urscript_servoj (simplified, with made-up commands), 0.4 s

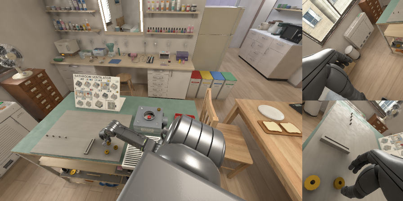R joints 7 16 -3 87 16 -57 1, 528 -280 65, 0 0 -100, 100 1 0, 38, tips 12 14 105, 20 64 106, 6 64 105, -8 34 55, -19 34 49. L joints -57 73 75 129 79 -75 23, 384 416 420, 0 0 -100, -100 0 0, 81, tips 13 10 103, 18 -89 104, 3 -90 105, -11 -90 102, -24 -88 86. Torso joints 880. Base. Head -62 42. Camera 91 -73 757, 34 -66 -67, -89 -46 0
right: servoj([0.1295, 0.2828, -0.0463, 1.5150, 0.2714, -0.9879, 0.0194])
right: rq_move(136)
right: set_thumb([0.012, 0.014, 0.105])
right: set_index([0.020, 0.064, 0.106])
right: set_middle([0.006, 0.064, 0.105])
right: set_ring([-0.008, 0.034, 0.055])
right: set_little([-0.019, 0.034, 0.049])
left: servoj([-0.9864, 1.2777, 1.3110, 2.2482, 1.3824, -1.3125, 0.4057])
left: rq_move(0)
left: set_thumb([0.013, 0.010, 0.103])
left: set_index([0.018, -0.089, 0.104])
left: set_middle([0.003, -0.090, 0.105])
left: set_ring([-0.011, -0.090, 0.102])
left: set_little([-0.024, -0.088, 0.086])
set_torso([0.880])
set_base([0.000, 0.000, 0.0000])
set_head([-1.0890, 0.7323])

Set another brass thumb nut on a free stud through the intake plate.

right: servoj([0.1320, 0.2651, -0.0579, 1.3883, 0.2819, -0.8626, -0.0078])
right: rq_move(135)
right: set_little([-0.018, 0.034, 0.049])
set_base([0.000, 0.000, -0.0004])
set_head([-1.0872, 0.7321])
